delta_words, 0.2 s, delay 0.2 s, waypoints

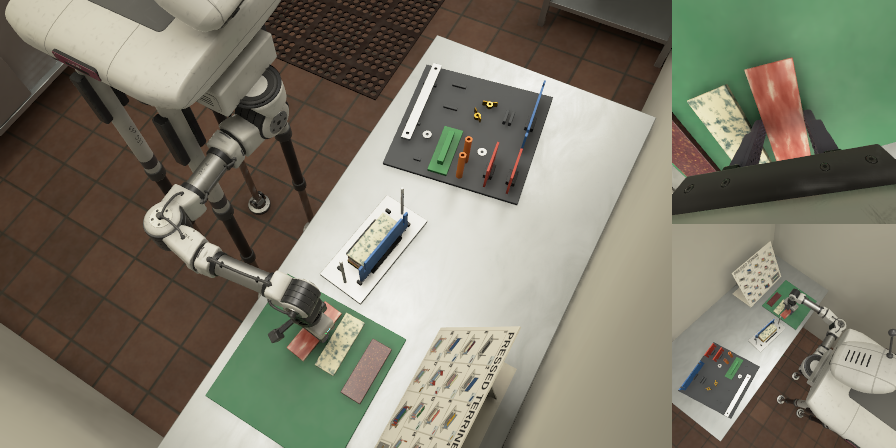R -181 1392 414, -1 100 0, -78 0 63, 52. Base. Camera 1416, -8 89 44, 100 9 0

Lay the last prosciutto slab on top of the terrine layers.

R left 4 up 17 away 10 tipaway 0 close 2 B500500500
